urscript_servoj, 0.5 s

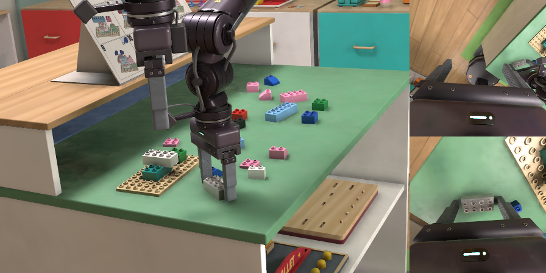R joints 82 0 -112 69 -67 1 123, 469 30 16, 0 0 -100, 60 -80 0, 84. L joints 126 46 -128 98 -76 23 151, 492 283 246, 0 0 -100, 26 -97 0, 110. Torso joints 716. Base. Camera 241 1167 519, 20 -92 -33, -98 -18 -8
servoj([1.4341, 0.0074, -1.9563, 1.2030, -1.1673, 0.0112, 2.1549]) # right
rq_move(61) # right
servoj([2.1950, 0.8058, -2.2334, 1.7023, -1.3326, 0.3930, 2.6326]) # left
rq_move(0) # left
set_torso([0.716])
set_base([0.000, 0.000, 0.0000])

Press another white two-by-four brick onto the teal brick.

servoj([1.4341, 0.0128, -1.9550, 1.2090, -1.1622, 0.0088, 2.1522]) # right
rq_move(201) # right
set_base([0.000, 0.000, 0.0004])
